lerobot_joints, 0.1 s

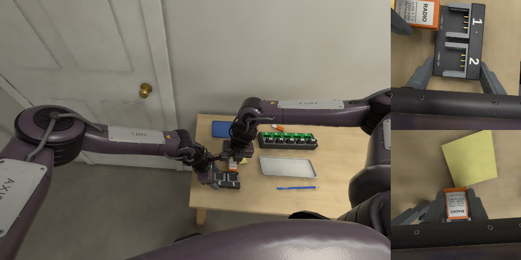R joints 82 60 -107 110 -69 -13 159, 404 -266 48, 1 -1 -100, -35 -94 0, 34. L joints 86 -5 -124 83 -29 10 70, 362 -178 19, -16 -44 -88, -94 35 0, 69. Torso joints 765. Base. Camera 129 -23 670, 60 -17 -78, -27 -96 0
{"right_j1.pos": 82.2, "right_j2.pos": 59.7, "right_j3.pos": -107.0, "right_j4.pos": 110.3, "right_j5.pos": -68.6, "right_j6.pos": -12.8, "right_j7.pos": 159.3, "right_grip.pos": 31, "left_j1.pos": 85.9, "left_j2.pos": -4.7, "left_j3.pos": -124.3, "left_j4.pos": 82.8, "left_j5.pos": -29.3, "left_j6.pos": 9.7, "left_j7.pos": 70.2, "left_grip.pos": 63, "t1.pos": 764.5, "forward.pos": 0.0, "left.pos": 0.0, "turn_left.pos": 0.0}

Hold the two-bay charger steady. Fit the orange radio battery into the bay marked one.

{"right_j1.pos": 80.8, "right_j2.pos": 59.3, "right_j3.pos": -107.4, "right_j4.pos": 109.4, "right_j5.pos": -67.0, "right_j6.pos": -13.6, "right_j7.pos": 159.0, "right_grip.pos": 22, "left_j1.pos": 85.8, "left_j2.pos": -4.7, "left_j3.pos": -124.4, "left_j4.pos": 82.8, "left_j5.pos": -29.3, "left_j6.pos": 9.5, "left_j7.pos": 70.1, "left_grip.pos": 54, "t1.pos": 764.6, "forward.pos": -0.2, "left.pos": 0.2, "turn_left.pos": 0.0}
